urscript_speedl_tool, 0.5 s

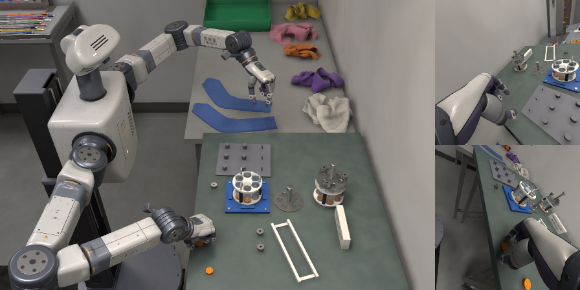R -97 1054 801, 2 100 2, 67 -3 74, 21, tips 15 22 125, 15 72 126, 7 43 74, -10 40 66, -21 39 60. L 116 887 1265, -1 95 -31, -80 18 57, 23, tips 15 -21 124, 15 -74 126, 7 -43 74, -10 -40 66, -22 -39 60. Camera 1069, -3 65 76, 100 4 0

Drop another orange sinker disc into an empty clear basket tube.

speedl(in_tool([0.000, 0.000, 0.000, 0.00, 0.00, 0.00]), a=5) # right
rq_move(255) # right
set_thumb([-0.001, 0.016, 0.000]) # right
set_index([0.001, -0.025, 0.000]) # right
set_middle([0.000, 0.000, 0.000]) # right
set_ring([0.000, 0.000, 0.000]) # right
set_little([0.000, 0.000, 0.000]) # right
speedl(in_tool([0.000, 0.000, 0.000, 0.00, 0.00, 0.00]), a=5) # left
rq_move(194) # left
set_thumb([0.000, 0.000, 0.000]) # left
set_index([0.000, 0.000, 0.000]) # left
set_middle([0.000, 0.000, 0.000]) # left
set_ring([0.000, 0.000, 0.000]) # left
set_little([0.000, 0.000, 0.000]) # left
